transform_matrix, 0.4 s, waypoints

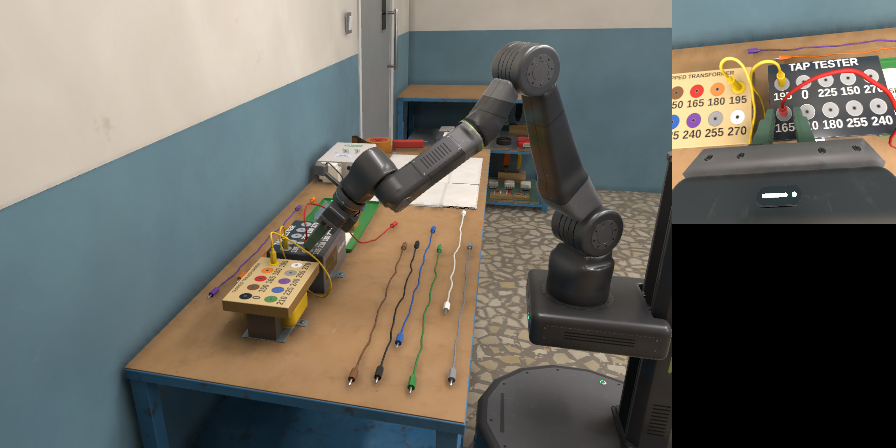R 662 255 120, 64 0 -77, 0 -100 1, 26. Base. Camera 288 1344 628, 26 -89 -38, -96 -27 -3
matrix: 0.770 0.000 0.638 0.662 0.004 -1.000 -0.004 0.255 0.638 0.005 -0.770 0.120; gripper: 0.026
base: 0.000 0.000 0.000

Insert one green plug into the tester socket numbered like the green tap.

matrix: 0.779 0.019 0.627 0.615 0.025 -1.000 -0.001 0.252 0.627 0.016 -0.779 0.167
